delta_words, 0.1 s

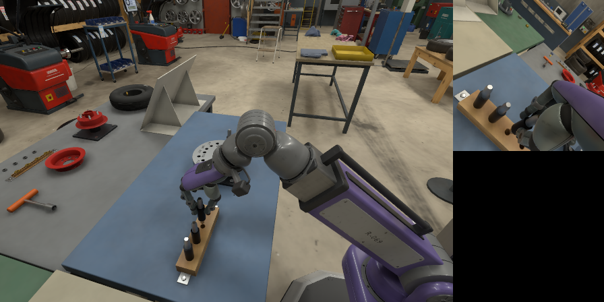R -62 405 337, 0 100 0, -99 0 15, 12, tips 15 33 122, 23 61 122, 6 61 123, -8 29 67, -17 31 59. Camera 492, -1 59 81, 100 1 0

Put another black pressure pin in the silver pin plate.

R left 1 up 28 away 36 tipaway 0 close 12t500510496i500497499m500494497r500500497l500500499
